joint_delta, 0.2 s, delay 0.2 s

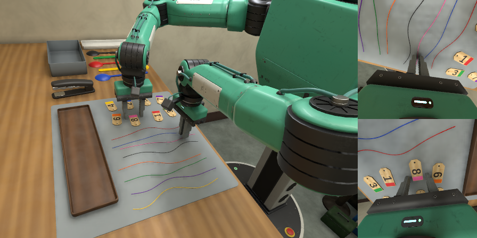R joints 78 47 -90 107 79 -85 155, 551 -221 16, -1 -1 -100, 100 -8 -1, 42. L joints 89 8 -104 107 85 -76 107, 434 -72 22, 0 -1 -100, 13 -99 1, 8. Torso joints 571. Base. Camera 746 374 483, -43 -67 -60, -88 45 13

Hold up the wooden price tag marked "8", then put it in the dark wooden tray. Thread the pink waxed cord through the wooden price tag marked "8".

R496500499499496504500500 L494499496496493504499501 B500500500
